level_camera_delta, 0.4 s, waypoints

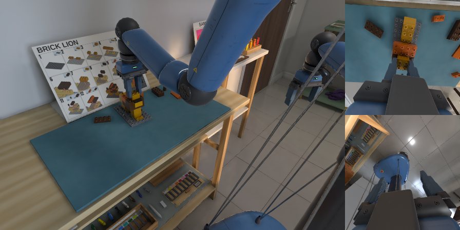R 510 448 737, 0 100 0, 98 0 21, 94. L -138 413 723, 0 100 0, 80 0 60, 30. Camera 539, 1 58 81, 100 -2 0

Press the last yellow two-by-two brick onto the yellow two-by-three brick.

L501513498500500499490
